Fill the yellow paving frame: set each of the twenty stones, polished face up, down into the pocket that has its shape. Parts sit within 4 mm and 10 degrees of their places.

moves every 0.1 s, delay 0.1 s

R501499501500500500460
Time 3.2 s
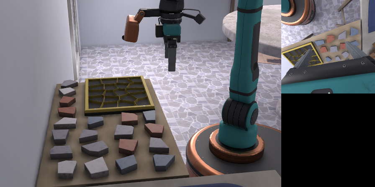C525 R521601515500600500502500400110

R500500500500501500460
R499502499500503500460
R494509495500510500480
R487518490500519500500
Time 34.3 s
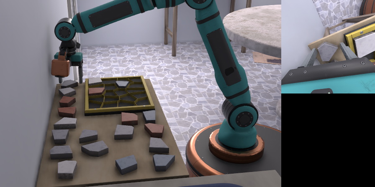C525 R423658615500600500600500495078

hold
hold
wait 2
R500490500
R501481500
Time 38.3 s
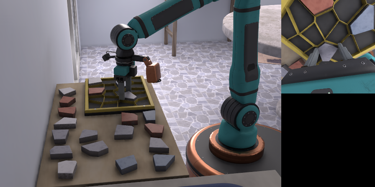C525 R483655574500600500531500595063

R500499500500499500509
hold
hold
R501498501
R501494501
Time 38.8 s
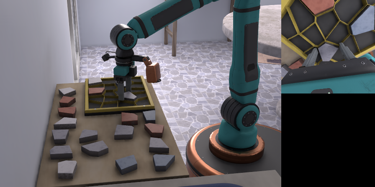C525 R483655574500600500531500595072

R501490500
R502486497
R503484492
R507486480500499500500
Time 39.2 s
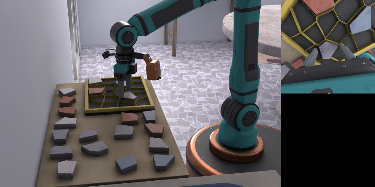C525 R483651573500600500531500595072

R511490466500498500500
R515494451499497500500
R517497440499497500500
R519498434499496500500
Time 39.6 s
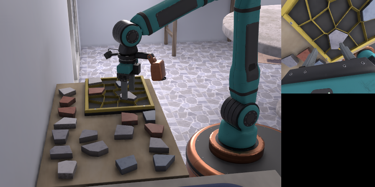C525 R487648563500600500529500596072

R520499432500496500500
R520498432500496500500
R520498432499496499500
R520499432499496499500
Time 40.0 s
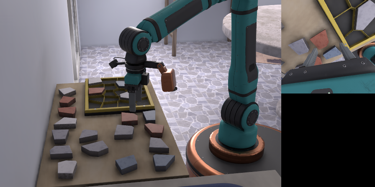C525 R495648534500600501523499597072

R520499432499496500500
R520499432499496500500
R520499432499496500500
R520498432499496500500
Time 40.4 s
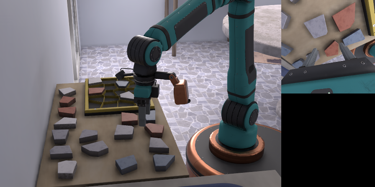C525 R502648509500600501519499598072

R520498432499496500500
R520499432499496500500
R519500434499496500500
R517501441499497500500
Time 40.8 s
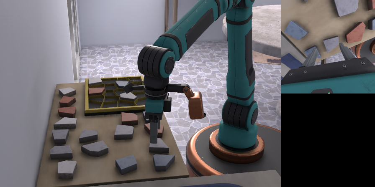C525 R509648487500600501514499599072

R514503452499497500500
R509505468
R505507483
R503508494
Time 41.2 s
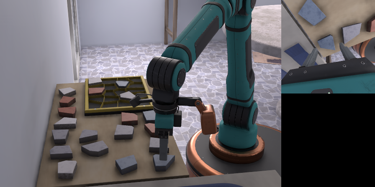C525 R515650467500600500511500599072

R502507499
R501504500
hold
hold
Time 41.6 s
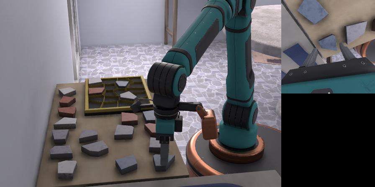C525 R515653466500600500510500599072

R501499501
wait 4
R501498502
hold
hold
hold
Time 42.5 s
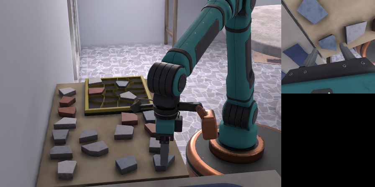C525 R515653466500600500510500599072

R501503501
R501508501
R501511501
R501510501
R501507501
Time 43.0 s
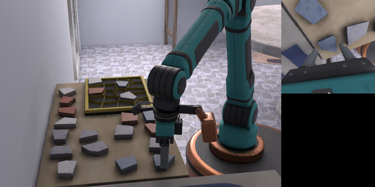C525 R515655466500600500510500599072

hold
hold
hold
R501498500500500500480
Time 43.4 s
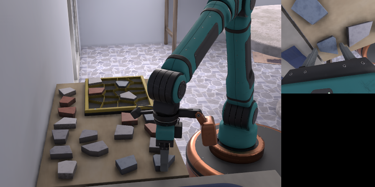C525 R515658466500600500510500599072

hold
hold
hold
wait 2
R501490501
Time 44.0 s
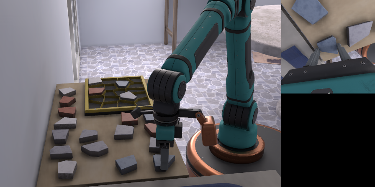C525 R515658466500600500510500599056

R500481502
R499471504500501500500
R496469509500503500500
R490472520500508500500
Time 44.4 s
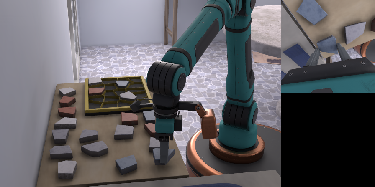C525 R515651467500600500511500599056

R482480534500513500500
R473488549500519500500
R468494559500523500500
R465496564500525501500
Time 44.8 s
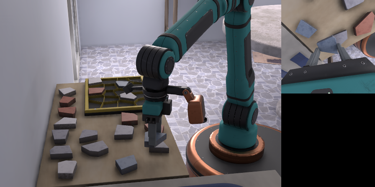C525 R507645480501600500529500596056

R465498566500526501500
R464498566500526501500
R464498567501526500500
R464498567501526500500
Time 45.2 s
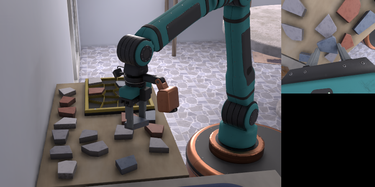C525 R493644504500600499559501581056

R464498566501526500500
R464498566500526501500
R463498566500526501500
R463499567501526501500
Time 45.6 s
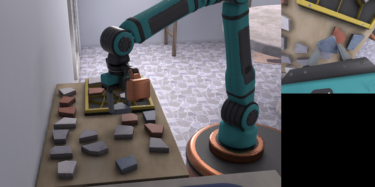C525 R479644528500600499583500556056

R463499566501526500500
R464499566501526500500
R465499564501525500500
R469500558501523501500
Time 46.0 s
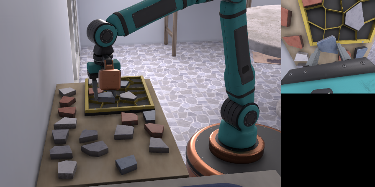C525 R465644552501600499597499526056

R474502548501519501500
R483504532501512501500
R490506518501506500500
R496506507500503500500
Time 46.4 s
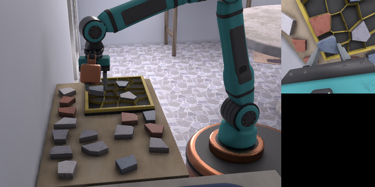C525 R456646568500600500600500504056

R499505502
R501502501500500501500
R501500501
hold
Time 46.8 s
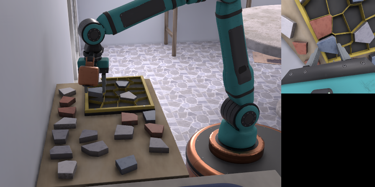C525 R455648569500600500600500502056

hold
R501504501
R501509501
R501513501
R500512500
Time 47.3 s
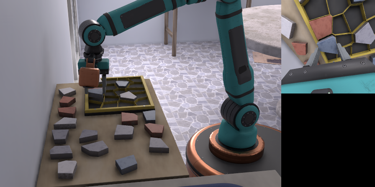C525 R455650569500600500600500503056

R501509500
R501506500
R501502501
hold
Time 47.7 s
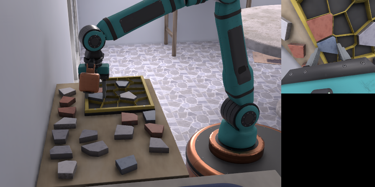C525 R455654569500600500600500503056

hold
R501499501500500500510
R501499501500500500509
hold
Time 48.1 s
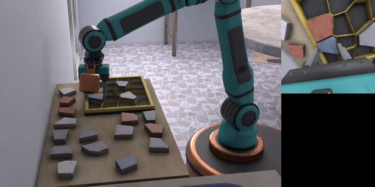C525 R455655569500600500600500503066

hold
R501496501
R501492501
R501488499
R501485495
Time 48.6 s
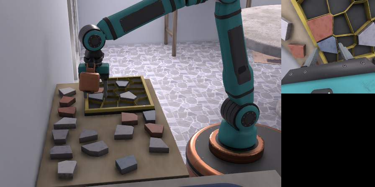C525 R455654569500600500600500503065

R501485485500501500500
R501487470
R501492452500502500503
R501496438500503500500
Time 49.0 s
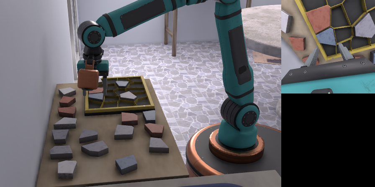C525 R455648561500600500600500502065

R501498429499503500500
R502498425499503500500
R502498425499503500500
R502499425499503500500
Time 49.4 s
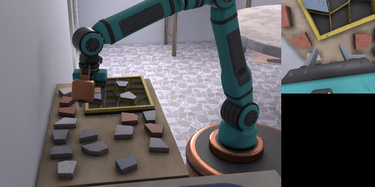C525 R455648539500600500600500498068

R502500431499503500500
R502502440
R501504456499502500500
R501506473
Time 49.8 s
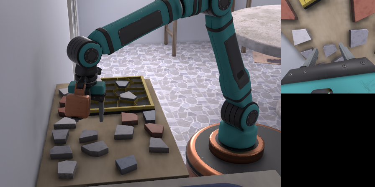C525 R457649510500600500600500494068

R501508487
R501508496
R501506500
hold
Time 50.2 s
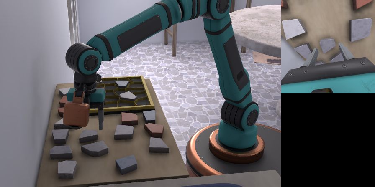C525 R457652505500600500600500493068

hold
hold
R500504501
R501509501
R501512501
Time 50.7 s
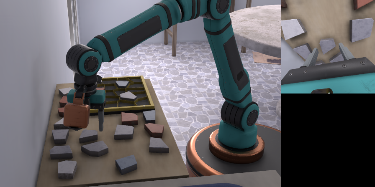C525 R457653505500600500600500493068

R501509501
R501505501
R501502501
hold
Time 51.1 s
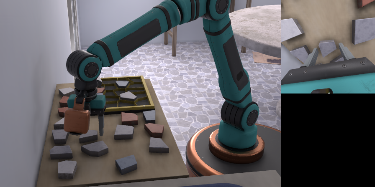C525 R457657505500600500600500493068

hold
R501499501500500500481
hold
hold
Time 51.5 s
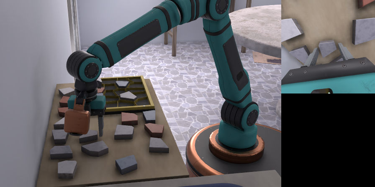C525 R457658505500600500600500493054

hold
hold
R500498501500500500496
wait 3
R501490501
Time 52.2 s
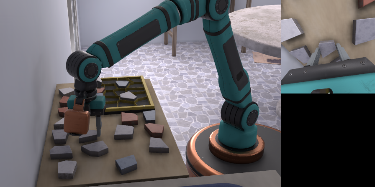C525 R457658505500600500600500493053

R501481501
R502471503500498501500
R502468508500496501500
R504473520500489500500
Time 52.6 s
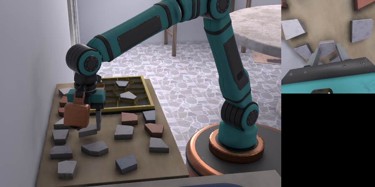C525 R457651505500600500600500495053

R506481534500481500500
R508488549500473500500
R510493558500468500500
R511496564500465500500
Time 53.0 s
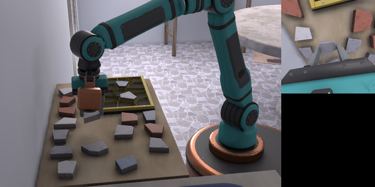C525 R458645519500600500598500521053

R511498565501463500500
R511498565501463500500
R511499565501463500500
R511498565500464500500
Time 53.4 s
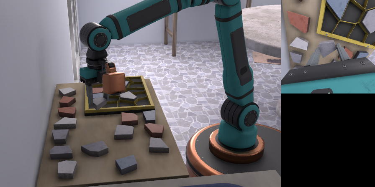C525 R462645543500600500577500564053

R510498565500463500500
R510498565501464500500
R510500564501464500500
R509501557501468500500
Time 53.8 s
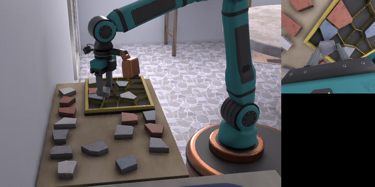C525 R465645567500600499539501592053

R508502547501474500500
R505504532501483500500
R503505518501490500500
R501506507
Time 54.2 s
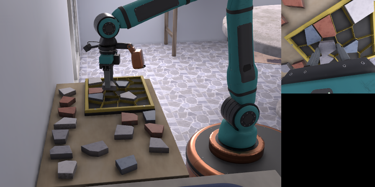C525 R467646582500600499509501600053

R501505502
R501503501
hold
hold
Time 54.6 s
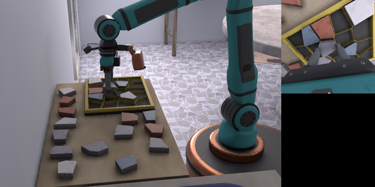C525 R467648583500600500507500600053

hold
R501504500
R501509500
R501513500
R501512501
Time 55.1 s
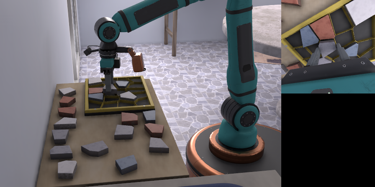C525 R467651583500600500507500600053

R501509501
R501505501
R501502500
hold
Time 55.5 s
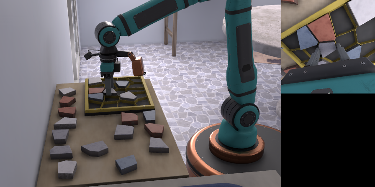C525 R467655583500600500507500600053

hold
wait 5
R501499500500500500510
R501499500500500500509
hold
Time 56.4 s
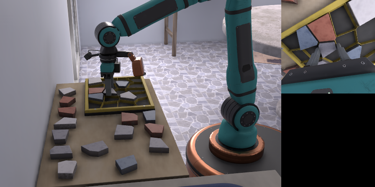C525 R467655583500600500507500600062

hold
R501497501
R501493501
R500488499
R498484496
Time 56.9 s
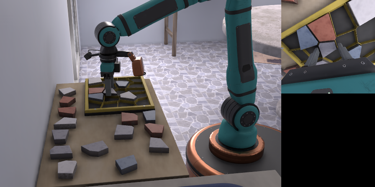C525 R467654583500600500507500600062

R493485486500501501500
R486488473500502502500
R478492458500503503497
R471495445500503503500
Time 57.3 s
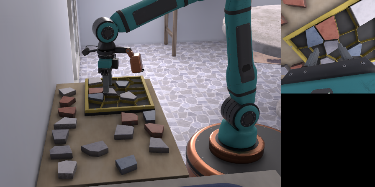C525 R465649578499600500508500600062

R467498437500503503500
R465499433500504504500
R465499433500504504500
R465499433500504504500
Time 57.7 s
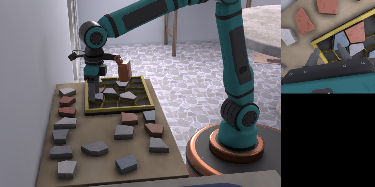C525 R453648556496600501513499599059

R467500438500503504500
R471502446500503503500
R479504460499502503500
R488506476
